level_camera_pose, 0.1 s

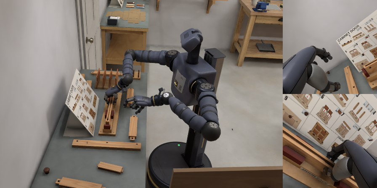R -158 1177 1592, -5 100 -1, -100 -5 -2, 15, tips 15 31 124, 24 61 125, 5 60 125, -10 43 56, -22 42 51. L -11 998 1301, -58 82 2, 82 58 -2, 66, tips 15 -6 125, 24 -87 126, 7 -87 126, -10 -40 66, -22 -39 59. Base. Camera 1268, 3 56 82, 100 -5 0
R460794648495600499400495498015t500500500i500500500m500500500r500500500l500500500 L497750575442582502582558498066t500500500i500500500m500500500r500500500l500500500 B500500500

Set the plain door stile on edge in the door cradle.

R460795648495600499400495498017t500498500i500502500m500502500l501500500 L497749575442582502582558498066r500499500l501500499
